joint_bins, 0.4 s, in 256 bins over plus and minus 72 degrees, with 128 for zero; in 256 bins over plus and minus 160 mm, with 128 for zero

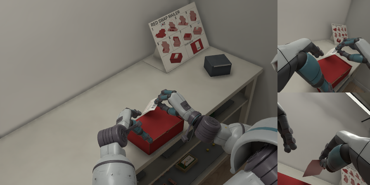R joints 29 22 -31 122 -59 -45 71, 703 -101 177, 88 -3 -47, 47 -8 88, 0, tips 22 51 152, 31 65 154, 6 64 153. L joints 53 42 -34 111 78 -47 22, 665 46 160, -16 -70 -70, -90 39 -19, 119, tips 21 13 152, 30 -125 155, 6 -130 154. Torso joints 444. Base. Camera -90 835 1154, 56 -57 -60, -71 -70 0

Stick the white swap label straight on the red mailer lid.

126 123 130 127 124 126 132 0 128 128 128 128 128 128 128 128 128 128 128 128 128 128 128 128 254 128 128 128 128 128 128 128 128 128 128 128 128 128
